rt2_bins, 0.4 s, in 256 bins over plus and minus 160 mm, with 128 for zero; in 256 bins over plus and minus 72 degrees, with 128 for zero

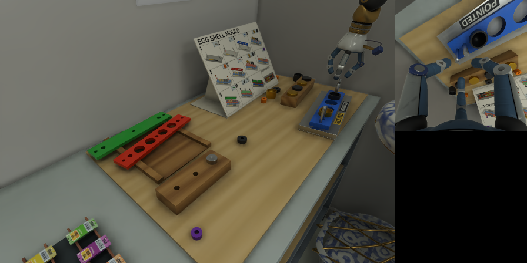R 401 -128 119, 12 -1 -99, 80 60 9, 46, tips 0 -30 147, 27 16 146, -27 16 147. Base. Camera 203 824 425, 60 -58 -55, -72 -70 -5

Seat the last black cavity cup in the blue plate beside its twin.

0 182 79 115 129 133 127 173 128 128 128 128 128 128 128 128 128 128 128 128
